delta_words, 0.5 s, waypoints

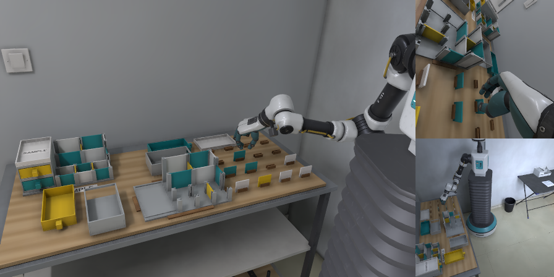R 166 555 1065, 3 95 32, -98 -3 19, 16, tips 15 31 125, 23 62 125, 6 62 126, -10 40 66, -21 39 59. Base. Camera 692, 2 44 90, 100 -3 0

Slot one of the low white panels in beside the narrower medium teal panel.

R right 125 down 28 away 47 tipaway 1 cw 34 tipright 2 open 1t500500500i500501500m500500500r500500499l500500500 B500500500
